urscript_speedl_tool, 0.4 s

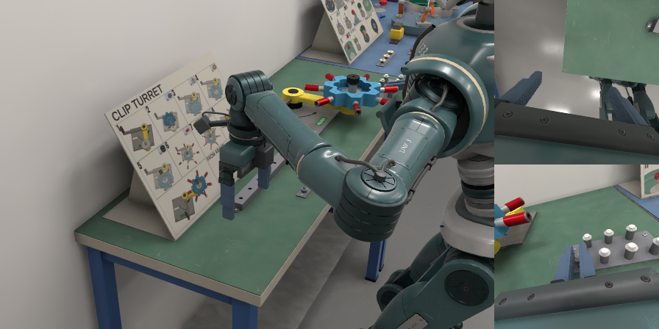R 455 754 1808, -84 31 44, 46 -2 89, 10. L 4 617 957, -1 100 1, 53 0 85, 110. Base. Camera 798, 0 50 87, 100 -1 0

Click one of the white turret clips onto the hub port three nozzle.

speedl(in_tool([0.034, 0.000, -0.006, 0.00, 0.01, 0.01]), a=5) # right
rq_move(255) # right
speedl(in_tool([0.000, 0.000, 0.000, 0.00, 0.00, 0.00]), a=5) # left
rq_move(0) # left
set_base([0.000, 0.000, 0.000])
